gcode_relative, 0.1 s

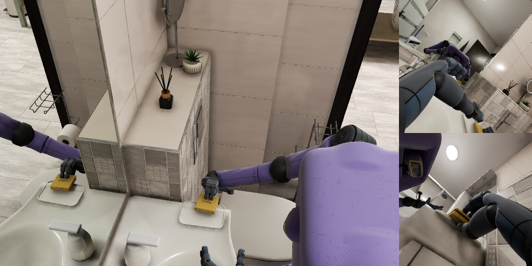R 484 -203 903, 5 100 0, -1 0 100, 11, tips 17 27 105, 26 53 107, 7 53 107. L 400 104 1077, 33 -95 0, -92 -32 -24, 83, tips 17 11 104, 26 -92 107, 7 -92 107. Camera 364 656 1985, 13 -73 -67, -98 -18 0

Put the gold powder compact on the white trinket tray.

T1 G91 G1 X0.1 Y0.5 Z-0.5 A0.0 B0.0 C0.0 S0.0
